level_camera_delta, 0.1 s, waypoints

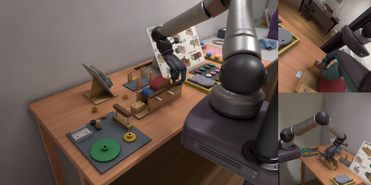R 179 471 881, -1 100 -7, 69 -4 -72, 11, tips 15 33 124, 24 59 125, 6 59 125, -10 43 56, -22 42 51. Base. Camera 556, 0 52 86, 100 0 0

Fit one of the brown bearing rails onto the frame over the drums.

R500500500501499500489t502524491i498488496m499487494r500500500l501499501 B499500500
